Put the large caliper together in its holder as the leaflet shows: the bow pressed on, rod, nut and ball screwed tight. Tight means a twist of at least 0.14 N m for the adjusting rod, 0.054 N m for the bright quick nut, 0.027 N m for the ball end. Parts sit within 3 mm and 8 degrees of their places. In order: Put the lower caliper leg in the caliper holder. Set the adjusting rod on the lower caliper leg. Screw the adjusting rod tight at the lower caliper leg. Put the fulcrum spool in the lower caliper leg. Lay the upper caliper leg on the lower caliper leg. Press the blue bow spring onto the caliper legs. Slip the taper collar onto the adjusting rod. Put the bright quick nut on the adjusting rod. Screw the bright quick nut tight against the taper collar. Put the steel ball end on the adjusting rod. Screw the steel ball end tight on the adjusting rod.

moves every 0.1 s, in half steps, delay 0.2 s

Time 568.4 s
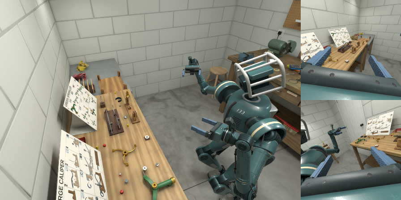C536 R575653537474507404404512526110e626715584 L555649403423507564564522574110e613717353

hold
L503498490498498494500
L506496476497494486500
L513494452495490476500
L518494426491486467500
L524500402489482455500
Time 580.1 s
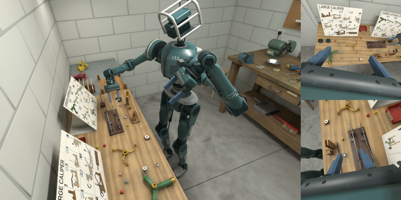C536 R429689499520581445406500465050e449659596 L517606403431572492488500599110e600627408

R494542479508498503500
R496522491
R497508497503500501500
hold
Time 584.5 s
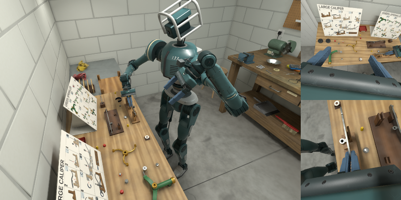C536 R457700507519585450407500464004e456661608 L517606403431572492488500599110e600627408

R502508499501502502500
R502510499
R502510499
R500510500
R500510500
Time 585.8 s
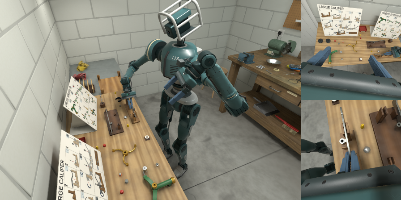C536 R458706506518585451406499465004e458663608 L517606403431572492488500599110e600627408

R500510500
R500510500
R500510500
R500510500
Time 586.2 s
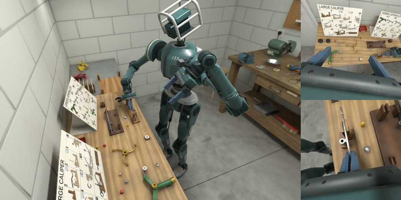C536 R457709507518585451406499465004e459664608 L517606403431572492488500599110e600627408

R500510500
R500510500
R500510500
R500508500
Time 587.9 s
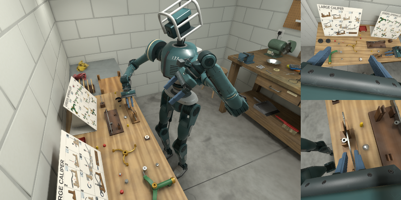C536 R456702510518585450406499465020e457659612 L517606403431572492488500599110e600627408

hold
hold
R485492506504502500500
R470482512508506499530
R451472522513510499500
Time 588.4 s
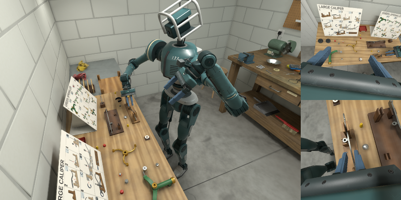C536 R456702510518585450406499465020e457659612 L517606403431572492488500599110e600627408

R436468528516512498500
R415462536521516498500
R402460541525520499500
R394462546528522500500
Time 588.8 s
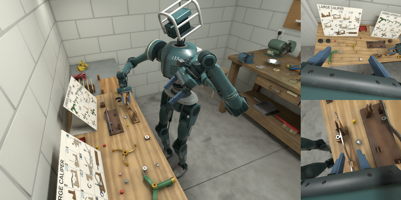C536 R445696515515589458404503472045e452654611 L517606404431572492488500599110e600627408

R392468547529524502500
R388476549529524503500
R388482549529524503500
R390490548528524506500
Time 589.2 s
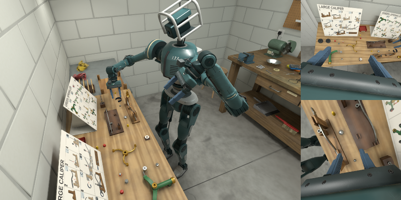C536 R423688524509596474401507489050e446648606 L517606403431572492488500599110e600627408

R394496546526524507500
R409502541522520506500
R425506532517516506500
R447508523513512506500
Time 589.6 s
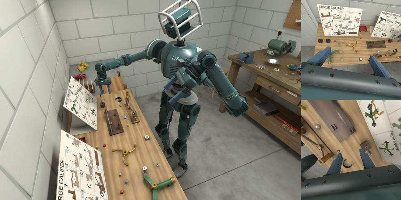C536 R400686534504600491400504508050e441645598 L517606403431572492488500599110e600627408

R464506517510508504500
R481504507
hold
R500500500501500502500
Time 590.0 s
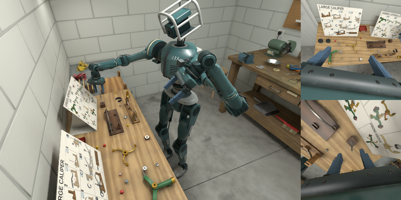C536 R390687539501600500401501516050e439644594 L517606403431572492488500599110e600627408

hold
hold
R502516499500500500472
R504532499
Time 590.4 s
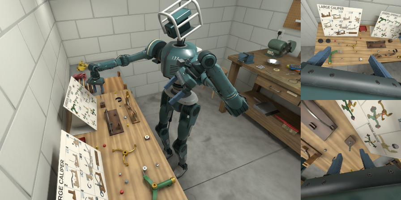C536 R390687539500600500401500516050e439644594 L517606403431572492488500599110e600627408

R504546499500502500500e510522498
R502548499
R502544499
R502534499
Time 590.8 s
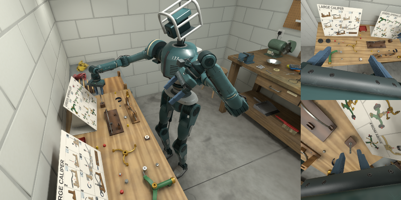C536 R391694539500600500401500516026e441647594 L517606403431572492488500599110e600627408

R500526500498500501500
R500520500
R500512500
R500504500
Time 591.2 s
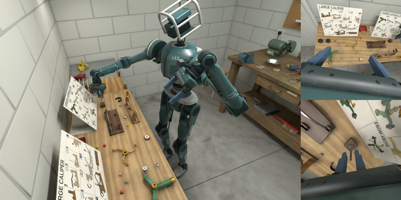C536 R391701538500600500401500516022e442649594 L517606403431572492488500599110e600627408

hold
hold
R500500500500500500478
hold
hold
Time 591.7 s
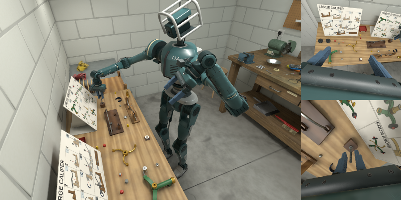C536 R391702538500600500401500516022e442649594 L517606403431572492488500599110e600627408

hold
hold
hold
hold
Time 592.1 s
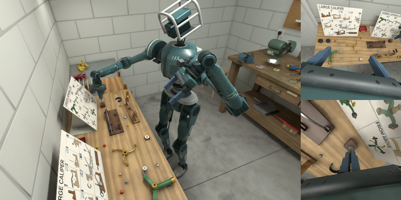C536 R391702538500600500401500516004e442649594 L517606403431572492488500599110e600627408

hold
R500494500
R500482500
R504468499500496500500
R510456494500488500500
R526454485500468500500
R547454473500442500500
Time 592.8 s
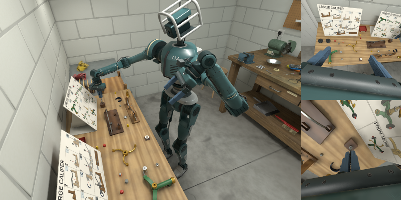C536 R391697538500600500401500514004e441647595 L517606403431572492488500599110e600627408

R567460463500418500500
R580468458499400498500
R587476453499390498500
R590482451499388498500
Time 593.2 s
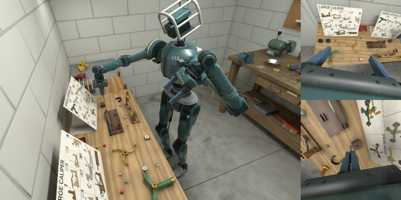C536 R402688532499600499405499469004e440645596 L517606403431572492488500599110e600627408

R590486451500390500500e496508480
R590490451500390500500
R590494449499390498500
R590496449499388498500e486488465
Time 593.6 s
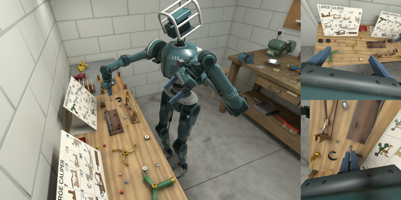C536 R423685521499600499465499406004e440646593 L517606403431572492488500599110e600627408

R590500451500388500500e486488460
R589502452500390500500
R589504452500390500500
R589506452500390500500e493498438
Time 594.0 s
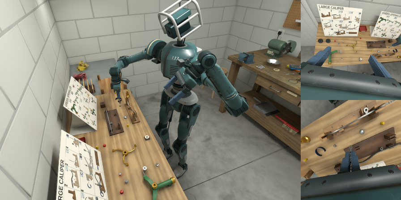C536 R439684512499600500534500406004e437644585 L517606403431572492488500599110e600627408

R582508457499398498500e492488441
R569508462499414498500e494488447
R553506470499434498500
R539504478500452500500
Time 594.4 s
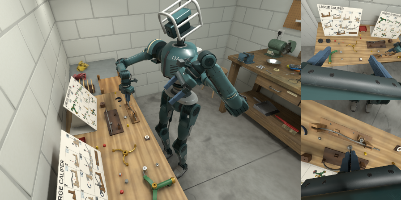C536 R457686503500600500589500455004e436643573 L517607403431572492488500599110e600627408

R523504489500472500500
R509502496
hold
hold
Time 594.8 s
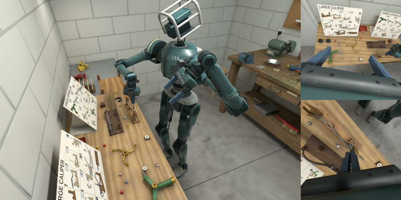C536 R464687499500600500599500484004e436643568 L517606403431572492488500599110e600627408

R499502498
R499506498
R500510500498500501500
R498510501
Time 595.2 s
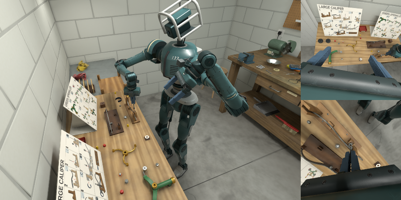C536 R464688499500600500599500483004e436644568 L517606403431572492488500599110e600627408

R498510501
R500510500501500502500
R500510500
R500510500
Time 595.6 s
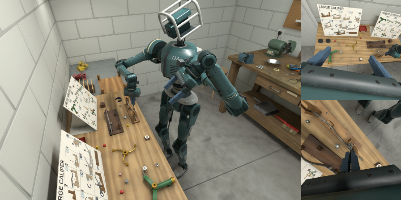C536 R464689499499600499599501483004e436644568 L517606404431572492488500599110e600627408

R500510500
R500510500
R500510500
R500512500
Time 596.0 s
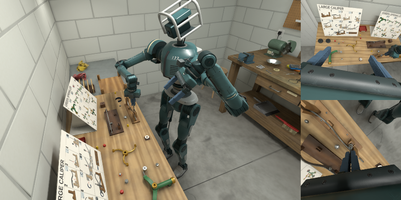C536 R464692499499600499599501483004e437645568 L517606404431572492488500599110e600627408

R500508500
R500500500
hold
hold
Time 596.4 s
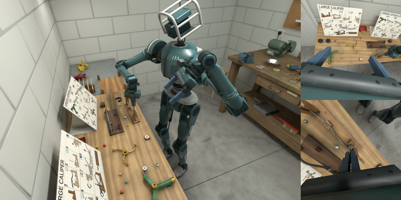C536 R464692499499600499599501483004e437645569 L517606404431572492488500599110e600627408

hold
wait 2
R499500498500504500500
R499500498498528501500
R499502498498558501500
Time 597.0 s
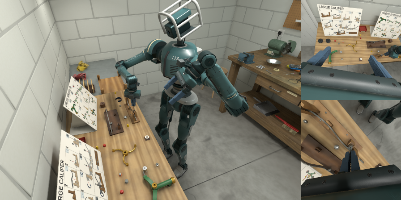C536 R464692499499600500598501482004e437645568 L517606403431572492488500599110e600627408

R499502498497582499500
R499502498497592499500
R499502498497598499500
R499502498498600501500
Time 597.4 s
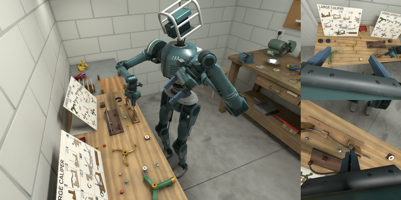C536 R464692499499600499577500436004e438648569 L517606404431572492488500599110e600627408

R501504497498600501500
R501502497497600499500
R501502497497598499500
R501502497497600499500
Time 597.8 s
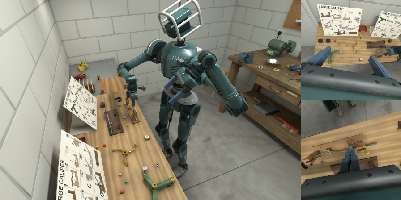C536 R463692499499600500516500401004e440652569 L517606404431572492488500599110e600627408

R501502497497600499500
R502504495497600499500
R502502495497600499500
R502502495497598499500
